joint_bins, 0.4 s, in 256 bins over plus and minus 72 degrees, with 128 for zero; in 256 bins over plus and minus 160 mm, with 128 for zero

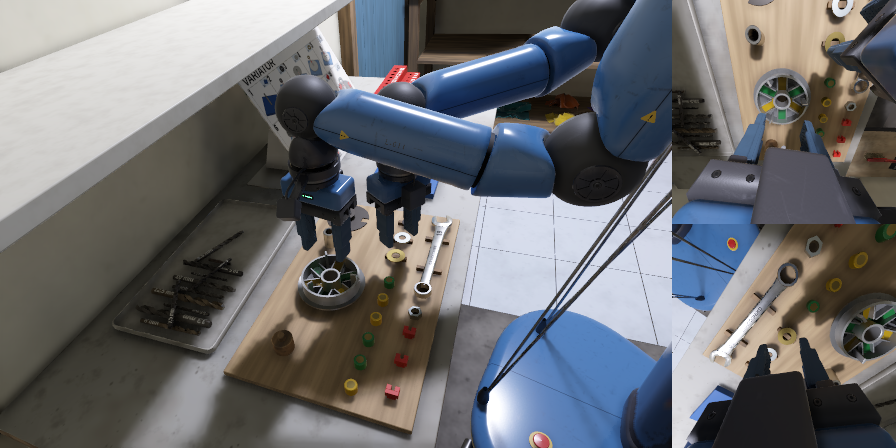R joints -51 29 57 0 -86 -104, 409 193 73, 0 1 -100, 42 91 0, 43. L joints 15 8 96 0 -104 -102, 472 319 119, 0 0 -100, -100 -4 0, 50. Torso joints 710. Base. Camera 164 693 544, 47 -62 -62, -84 -54 -9

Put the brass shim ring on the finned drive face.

127 131 117 127 135 124 116 128 128 128 128 128 128 137 128 128 128 128
